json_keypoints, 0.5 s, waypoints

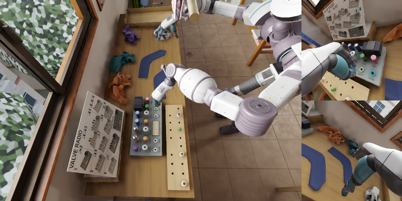R 708 -295 1050, 0 0 -100, 100 0 0, 119, tips 21 -14 152, 30 130 154, 6 130 155. L 806 202 948, 0 0 -100, -76 -65 1, 7, tips 21 -43 154, 34 -69 155, 9 -71 155. Base. Camera 817 735 1867, 4 -51 -86, -100 4 -7
{"right": {"points": [708.1, -294.5, 1170.3, 638.3, -294.8, 1050.5, 777.3, -294.8, 1050.2], "thumb": [21.3, -13.6, 151.9], "index": [30.0, 129.6, 153.6], "middle": [5.7, 130.3, 154.5]}, "left": {"points": [806.9, 202.0, 1068.4, 796.0, 192.8, 948.5, 816.7, 210.5, 948.3], "thumb": [21.5, -42.7, 153.6], "index": [34.1, -69.2, 154.9], "middle": [9.4, -71.4, 154.8]}, "base": [0.0, 0.0, 0.000]}

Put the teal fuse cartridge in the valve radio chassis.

{"right": {"points": [708.1, -294.7, 1171.6, 638.5, -294.8, 1051.7, 777.5, -294.7, 1051.6], "index": [30.0, 129.5, 153.6], "middle": [5.7, 130.2, 154.5]}, "left": {"points": [823.9, 143.9, 1049.7, 817.1, 137.2, 929.6, 832.3, 150.3, 929.7], "thumb": [22.4, -55.4, 150.0], "index": [32.9, -63.9, 153.0], "middle": [8.8, -64.5, 151.9]}, "base": [0.1, 0.1, 0.000]}
